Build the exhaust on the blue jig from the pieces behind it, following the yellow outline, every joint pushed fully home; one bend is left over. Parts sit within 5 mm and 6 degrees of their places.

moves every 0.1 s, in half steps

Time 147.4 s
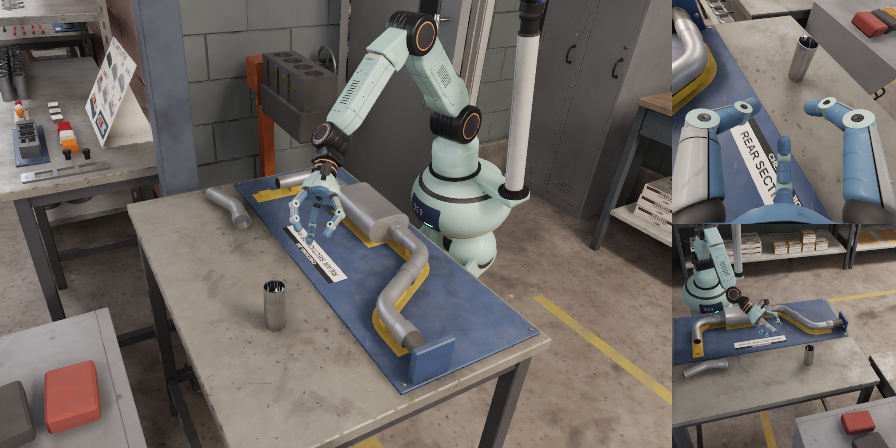C531 R494660500485551415408524531058t500462646i531518646m469518646e552571600

R457516447476488527500
R456516445476486527500m498501500
R454518445476486527500
R454524443476488527500
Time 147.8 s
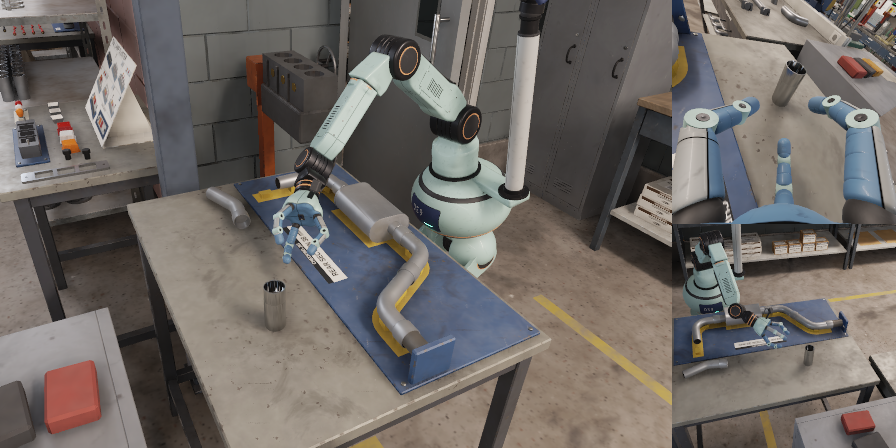C531 R485663489486535407403512519063t500460646i534520647m466520647e542584592

R452534438478490523500
R455542435481490519500
R466540440488494512500
R479530448
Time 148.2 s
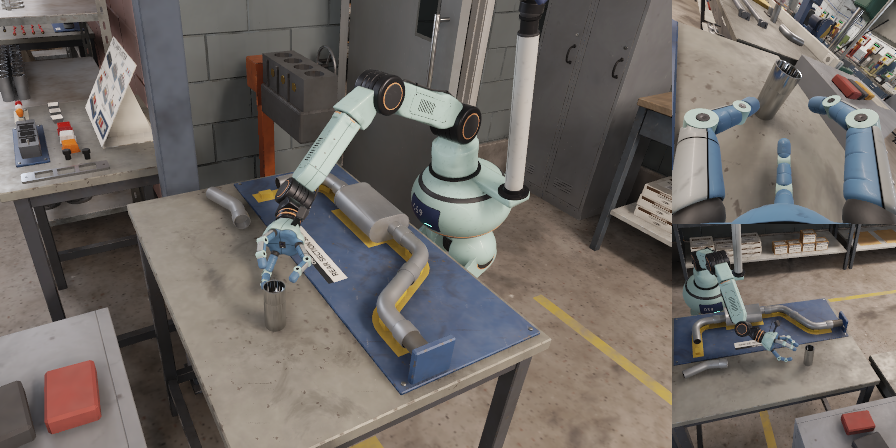C531 R476670475489522403401501511064t500460646i535520647m466520647e533604583

R492516471
hold
hold
R500500500
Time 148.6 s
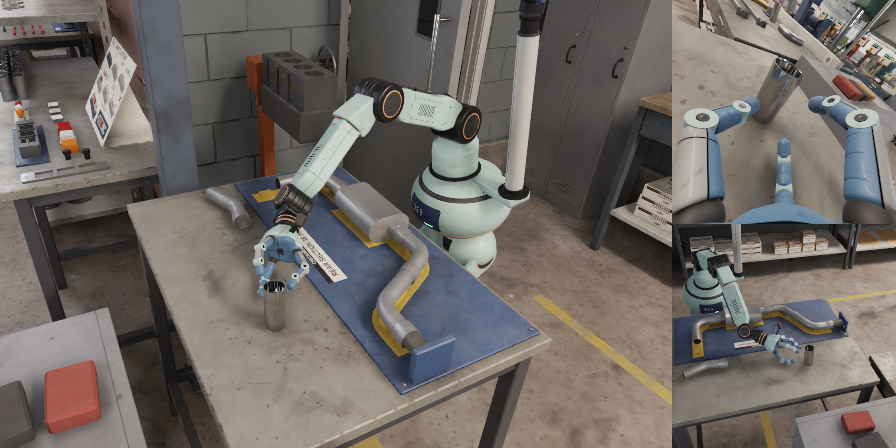C531 R475672471489521403401500511064t500460646i535520647m466520647e533608581

hold
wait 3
R500500498
hold
hold
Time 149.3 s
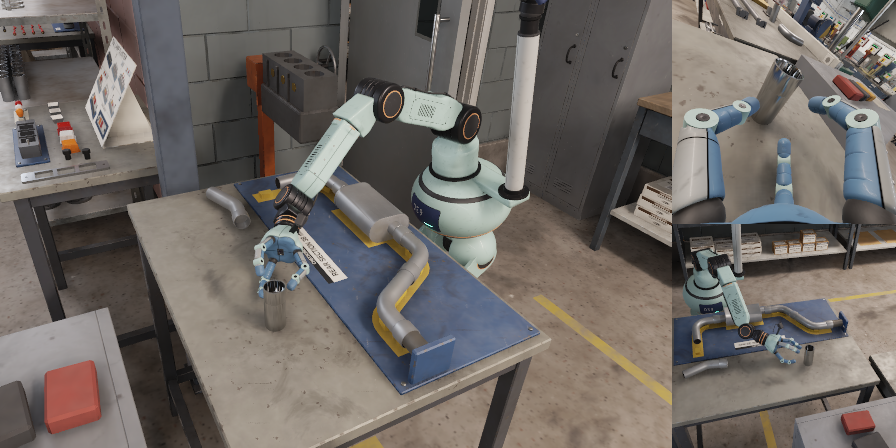C531 R476672471489521403401500511064t500460646i535520647m466520647e533608581

hold
Rt500480500i490494500m510494500
hold
hold
hold
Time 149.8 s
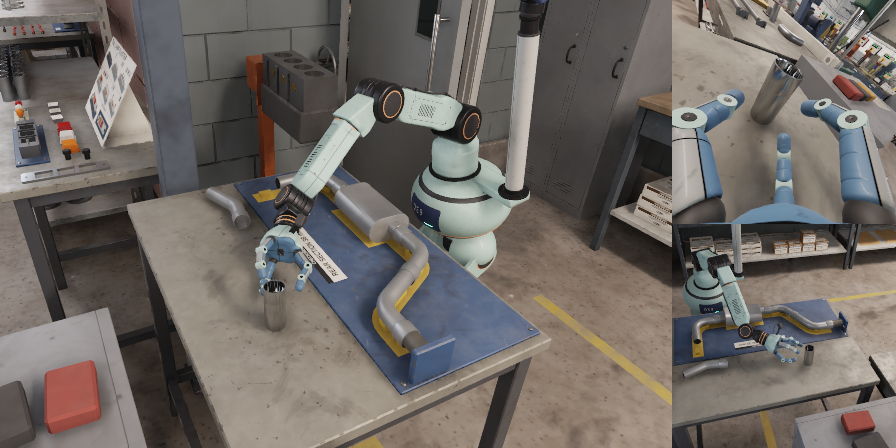C531 R475672471489521403401500511062t500441647i526515647m474515647e533608581

hold
hold
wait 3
R494504487
R490508472
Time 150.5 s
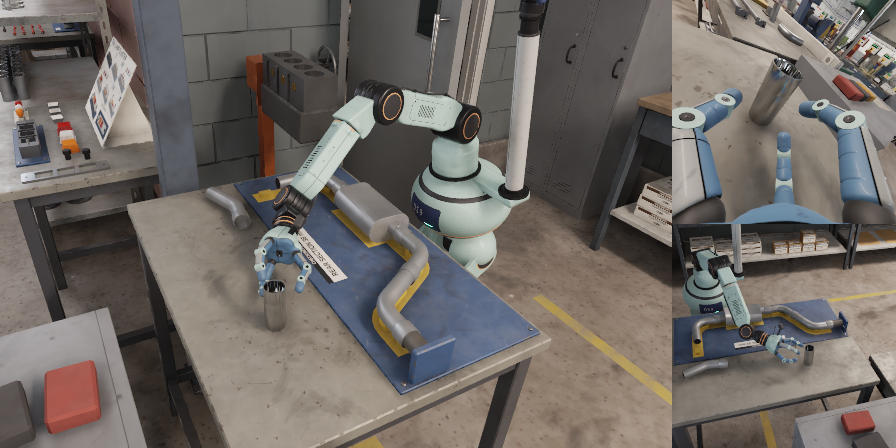C531 R475673469489521403401500511061t500440646i525514647m475514647e533609580

R489510464
R489508462502502500500
R491508464
R493508467
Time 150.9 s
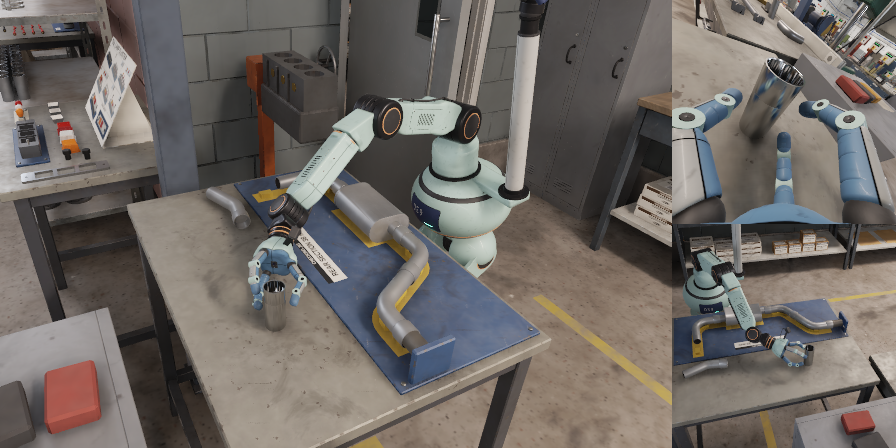C531 R473675461488522403401500512061t500440646i525514647m475514647e533618577

R496508471
R497506479
hold
R501500496
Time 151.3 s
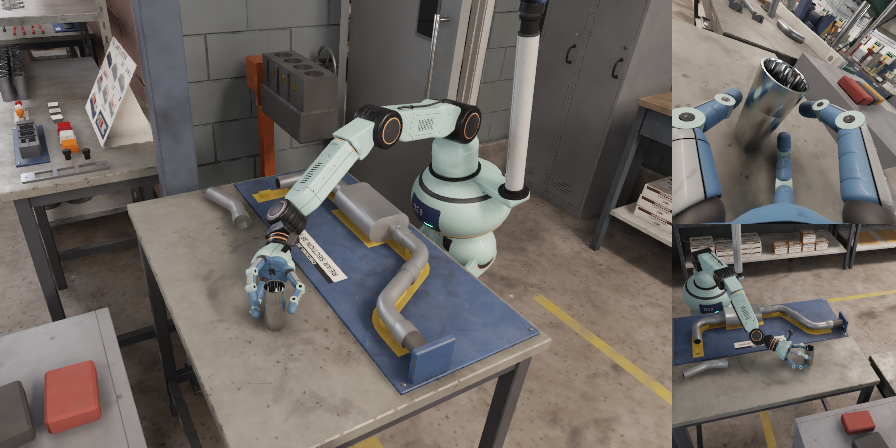C531 R472676457488522403401500512061t500440646i525514647m475514647e533623574

hold
R500500500
Rt500508500i495498500m504498500
hold
Rt500507500i495497500m504498500
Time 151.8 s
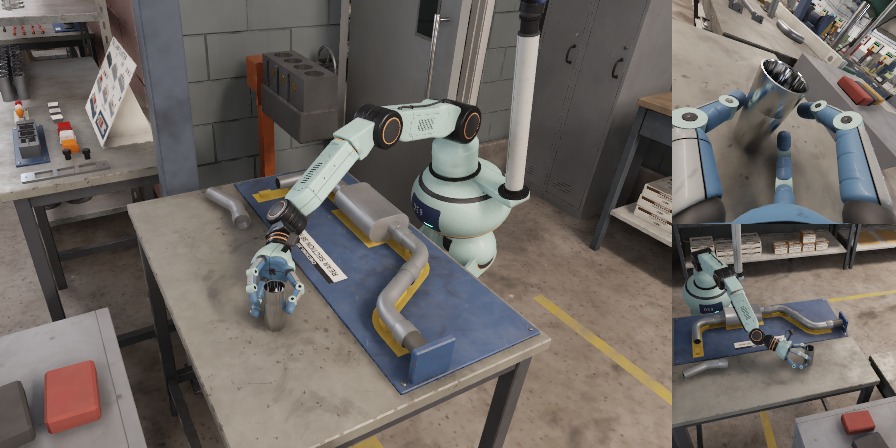C531 R472676457488522403401500512053t500446646i521513647m478513647e533623574

Rt500501500i495497500m504497500
Rt500499500i495497500m504497500
Ri495497500m504497500
Ri495497500m505498500
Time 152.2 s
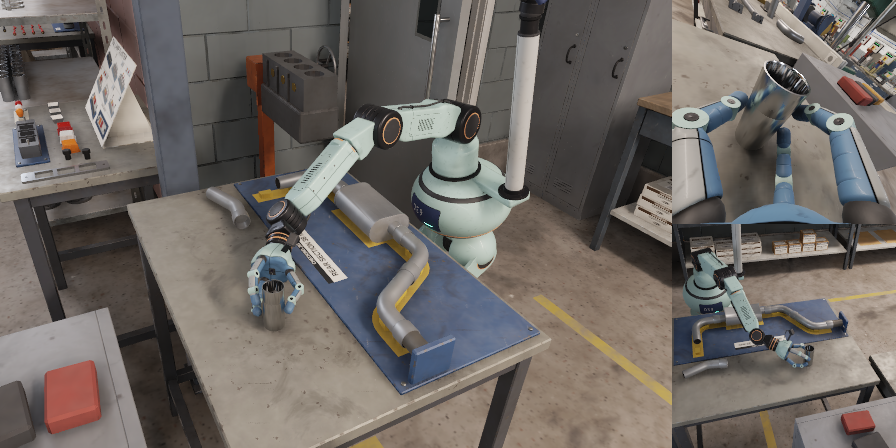C531 R472676457488522403401500512045t500447646i516509647m482510647e533623574

Ri495497500m505498500
Ri495497500m505498500
Ri495497500m505497500
Ri495497500m505497500
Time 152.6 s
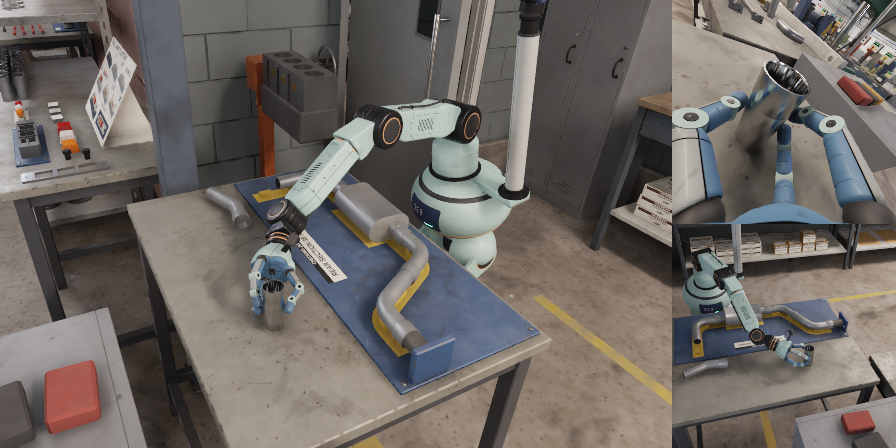C531 R472676457488522403401500512037t500447646i510506647m488507647e533623574

Ri495497500m505497500
Ri495497499m505497499
Rm505497499
Rt500507500i492495495m507496496
